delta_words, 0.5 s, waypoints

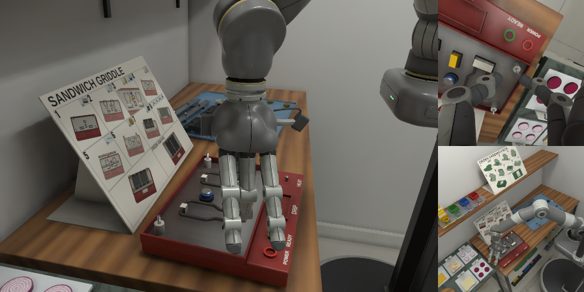R 44 321 473, 1 100 -7, 11 -7 -99, 28, tips 0 -27 176, 30 122 160, 0 24 178, -30 124 157. Base. Camera 1301, 1 42 91, 100 -3 0

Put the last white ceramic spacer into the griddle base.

R right 21 up 1 away 185 tipaway 1 cw 26 tipright 1 open 1t500499500i500503497m500500500r500500500
